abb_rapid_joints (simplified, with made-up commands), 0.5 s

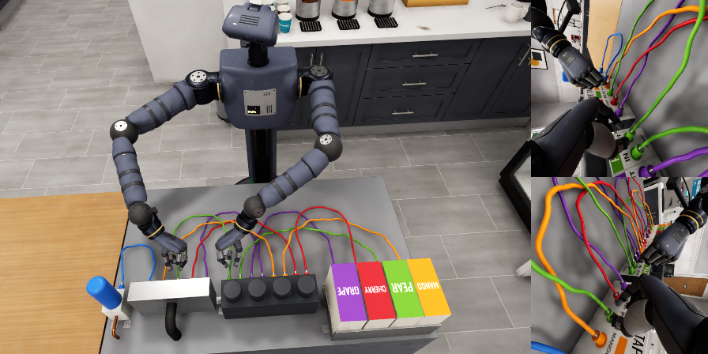R joints 85 54 -100 74 124 -37 -105, 677 -315 956, 62 -9 -78, 0 99 -11, 6, tips 15 31 124, 15 62 125, 7 43 74, -10 40 66, -22 39 59. L joints 88 2 -107 63 75 -28 -28, 677 -129 961, 62 6 -78, -2 100 7, 6, tips 15 -31 124, 16 -62 125, 6 -44 74, -10 -40 66, -21 -39 60. Torso joints 727. Base. Camera 1167 -15 2052, -62 2 -79, 5 100 -2
T_ROB_R: MoveAbsJ [85.0,54.4,-99.9,74.0,123.7,-37.3,-104.9], v10, fine, tool0;
T_ROB_R: g_MoveTo 6.3;
T_ROB_R: Set_thumb [14.9,31.4,124.0];
T_ROB_R: Set_index [15.3,62.1,125.2];
T_ROB_R: Set_middle [6.7,43.3,74.3];
T_ROB_R: Set_ring [-10.1,40.0,66.1];
T_ROB_R: Set_little [-21.5,39.2,59.4];
T_ROB_L: MoveAbsJ [88.3,1.5,-106.9,62.8,74.5,-28.1,-27.7], v10, fine, tool0;
T_ROB_L: g_MoveTo 6.3;
T_ROB_L: Set_thumb [15.1,-31.4,124.3];
T_ROB_L: Set_index [15.8,-61.9,125.2];
T_ROB_L: Set_middle [6.2,-43.6,74.2];
T_ROB_L: Set_ring [-9.7,-40.4,65.9];
T_ROB_L: Set_little [-21.4,-39.2,59.6];
Set_torso [727.1];
Set_base [0.0,0.0,0.0];

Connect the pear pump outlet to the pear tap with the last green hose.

T_ROB_R: MoveAbsJ [103.0,71.9,-114.3,106.0,98.0,-31.0,-73.7], v300, fine, tool0;
T_ROB_R: g_MoveTo 6.2;
T_ROB_R: Set_thumb [14.8,31.5,124.0];
T_ROB_R: Set_index [14.7,62.4,124.9];
T_ROB_R: Set_middle [6.6,43.4,74.4];
T_ROB_R: Set_ring [-10.3,40.2,65.6];
T_ROB_R: Set_little [-21.3,39.2,59.5];
T_ROB_L: MoveAbsJ [94.5,17.2,-105.3,100.6,43.7,-43.6,9.6], v400, fine, tool0;
T_ROB_L: Set_thumb [15.1,-31.6,124.3];
T_ROB_L: Set_index [15.5,-62.6,125.3];
T_ROB_L: Set_ring [-9.7,-40.5,66.2];
T_ROB_L: Set_little [-21.1,-39.2,60.1];
Set_torso [725.8];
